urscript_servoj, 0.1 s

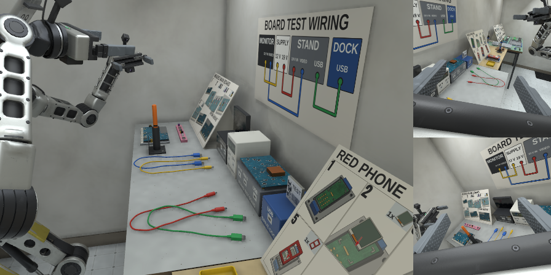R joints 73 48 -15 129 -105 71 45, 407 -135 454, 74 67 -7, 64 -73 -25, 110. L joints 45 45 15 93 -63 91 -40, 443 297 359, 34 -94 -7, -93 -33 -13, 110. Torso joints 280. Base. Camera 477 -872 480, 18 92 -34, 98 -20 0
servoj([1.2719, 0.8381, -0.2628, 2.2571, -1.8308, 1.2448, 0.7784]) # right
rq_move(0) # right
servoj([0.7922, 0.7777, 0.2665, 1.6249, -1.1045, 1.5914, -0.6995]) # left
rq_move(0) # left
set_torso([0.280])
set_base([0.000, 0.000, 0.0000])

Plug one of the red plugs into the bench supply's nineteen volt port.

sync()
